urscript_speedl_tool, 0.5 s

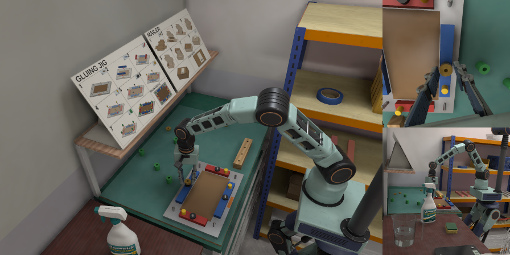R -41 928 818, -1 100 0, -99 -1 12, 35. Base. Camera 1010, -2 62 79, 100 3 0

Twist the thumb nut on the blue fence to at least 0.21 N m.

speedl(in_tool([0.000, 0.000, 0.000, 0.01, 0.00, -2.06]), a=5)
rq_move(190)
set_base([0.000, 0.000, 0.000])
